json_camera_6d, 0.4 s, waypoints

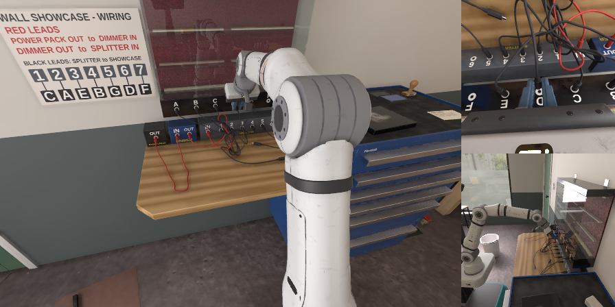R 24 -180 782, -14 31 94, -97 14 -19, 12. Base. Camera 480, 0 -81 -59
{"arm": {"position": [0.024, -0.180, 0.782], "rotation": [0.188, 0.941, -0.280, -0.972, 0.137, -0.193], "gripper": 0.012}, "base": [0.000, 0.000, 0.000]}

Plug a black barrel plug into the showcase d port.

{"arm": {"position": [0.019, -0.190, 0.797], "rotation": [0.188, 0.941, -0.282, -0.972, 0.136, -0.193], "gripper": 0.000}, "base": [-0.001, 0.000, 0.000]}
